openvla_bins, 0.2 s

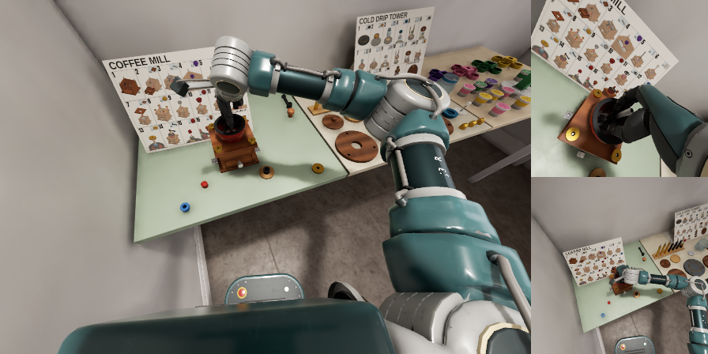R -110 -172 536, 0 54 84, -33 -80 51, 24, tips 16 28 124, 24 67 125, 6 66 125, -10 43 56, -22 42 51. Base. Camera 524, 0 -54 -84

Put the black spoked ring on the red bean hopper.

128 128 126 128 128 128 71 128 126 128 128 129 128 128 129 128 128 128 128 128 128 128 128 128 128
